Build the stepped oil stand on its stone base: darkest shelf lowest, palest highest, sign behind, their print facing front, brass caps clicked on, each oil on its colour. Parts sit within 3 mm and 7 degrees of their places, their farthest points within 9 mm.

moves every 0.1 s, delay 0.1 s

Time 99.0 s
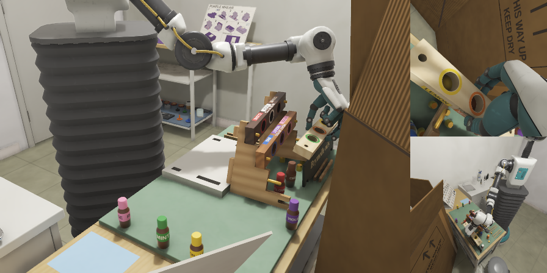C525 R575591452464593496579528445039t515520624i523574626m506574625r490541556l478542551e493544474

R465479455497517497500
R461484457497518497500
R459487459496518498500
R456491461496518498500
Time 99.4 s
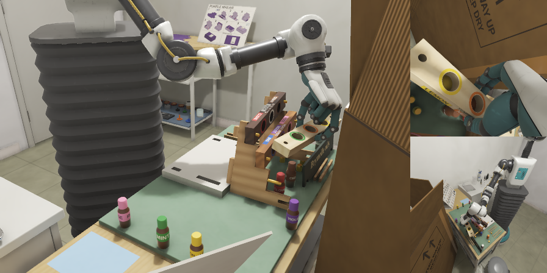C525 R563583435468595500566522428039t515520624i523574626m506574625r490543556l478542551e483548459

R454494463496518498500
R452497464496518498500
R451500466496518498500
R450504468496518498500
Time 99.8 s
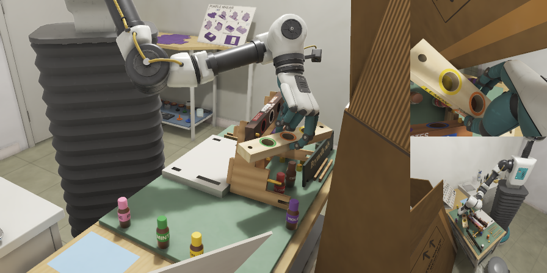C525 R545581420471596502547516413039t515520624i523574626m506574625r490543556l478542551e468547441

R450508470495517499500
R451513472495517499500
R452518474496517499500
R454525477496516499500
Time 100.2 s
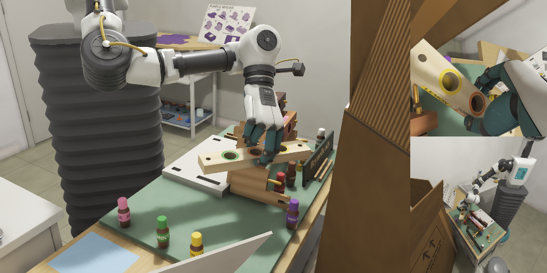C525 R526585408474596502526509404039t515520624i523574626m506574625r490543556l478542551e451536421

R458531480496515500500
R465538485497514500500
R472541488497513500500
R483537494497510500500
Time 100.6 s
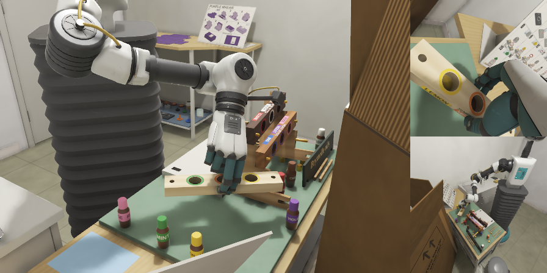C525 R509597400475597503506504400039t515520624i523574626m506574625r490543556l478542551e441529415

R492529498498506500500
R498516501499503501500
hold
hold
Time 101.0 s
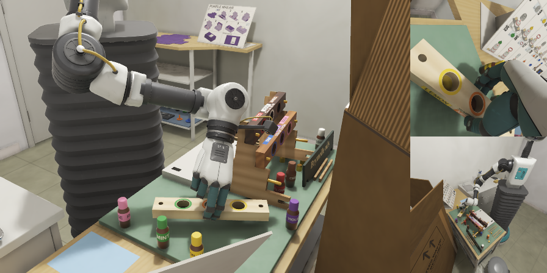C525 R504610398475597503496502400039t515520624i523574626m506574625r490543556l478542551e439540423

hold
hold
hold
R501498501
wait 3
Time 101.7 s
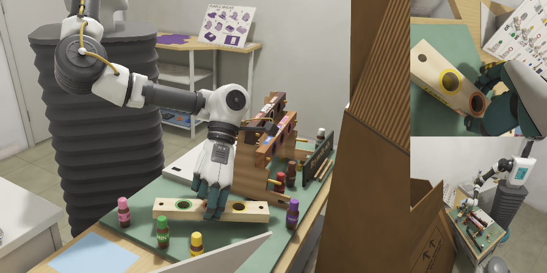C525 R504610398475597503495502400039t515520624i523574626m506574625r490543556l478542551e439540424

R500505501500500499500
R500512501500500498500
R500515501
R501513501
R501509501
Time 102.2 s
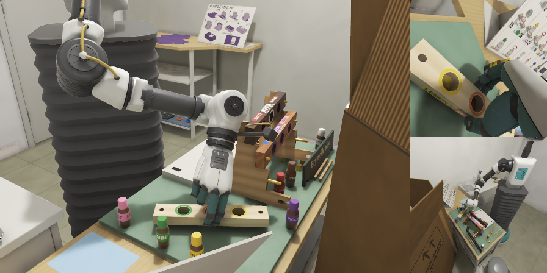C525 R504614398476597503495502400039t515520624i523574626m506574625r490543556l478542551e439543427

R500506501
hold
hold
hold
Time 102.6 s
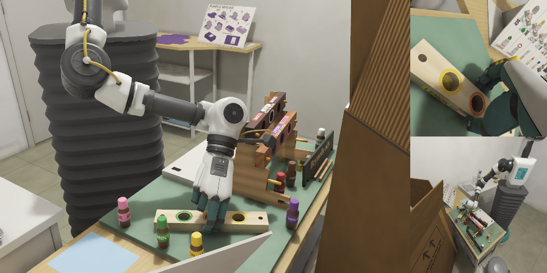C525 R505617398476597503495502400039t515520624i523574626m506574625r490543556l478542551e439545429

R500499501t501509499i500496499m500496499
Rt500501500i500499500m500499500
Rt500498500i500502500m500502500
Rt500496500i500504500m500504500
Rt500494500i500508500m500507500r500499502l500499501
Rt500494500i500506500r500496503l501497503
Rt500497500i500503500m500503500r500499505l500498505
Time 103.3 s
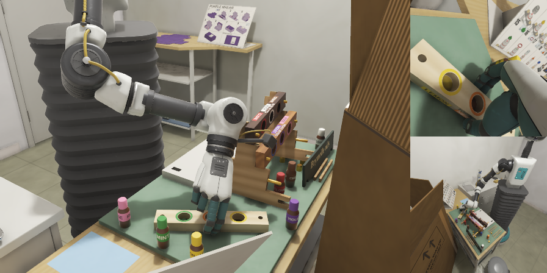C525 R505617398476597503495502400050t515514625i524580626m506579625r490543557l478541551e439545429

Rr500499504
R500492501r500502505l500500503
R500481501r500499505l500501503
R504467502500497499500
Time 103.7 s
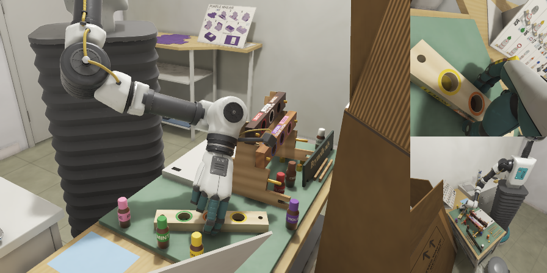C525 R504616398476597503495502400054t515512625i524581626m506581625r490541562l478539556e439545429

R511455503500492499500r500499503l501500502
R521450507500488499500l501500501
R531452512500487500500
R540458517501487500500t500512500i500488500m500488500l500499501
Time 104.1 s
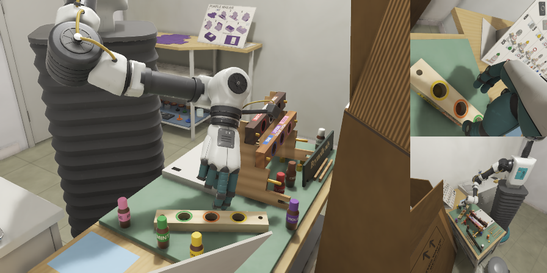C525 R510599399478598500507502400054t515512625i524581626m506581625r490540566l479540558e439533418

R546464520501487500500
R549471523500487499500t500512500i500487500m500488500
R550478526500487499500t500509500
R550483529500486499500t500504500i500495500m500495500
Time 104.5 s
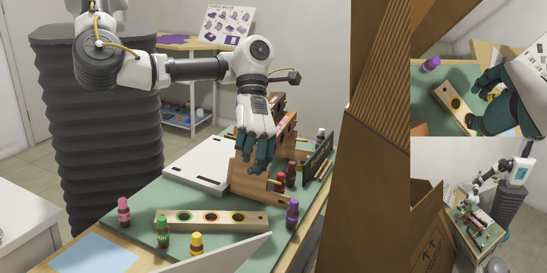C525 R528587406479598497524502403029t515524625i524568626m506569626r490540566l479539559e449537422

R550487532500486499500t500504500
R548491534500486499500t501503499i500496499m500497499
R547495537500485499500t500502500i500499500m500499500
R545499539500485499500
